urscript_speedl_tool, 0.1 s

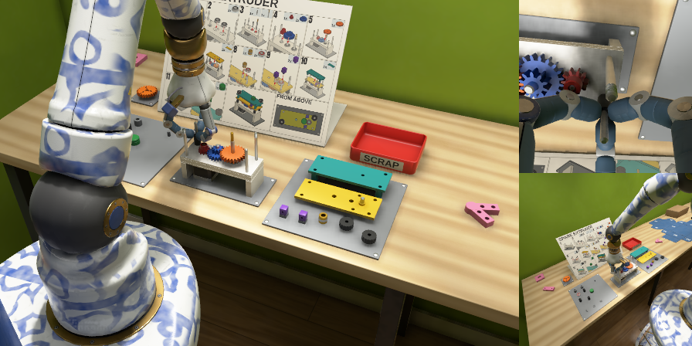R -135 620 915, 1 100 1, -65 0 76, 8, tips 0 -13 132, 10 6 132, -10 6 132. Base. Camera 694, -1 62 79, 100 1 0

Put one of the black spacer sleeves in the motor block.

speedl(in_tool([-0.002, 0.001, -0.057, 0.00, 0.00, 0.00]), a=5)
rq_move(234)
set_thumb([0.000, 0.000, 0.000])
set_index([0.009, 0.011, -0.001])
set_middle([-0.010, 0.010, 0.000])
set_base([0.000, 0.000, 0.00])
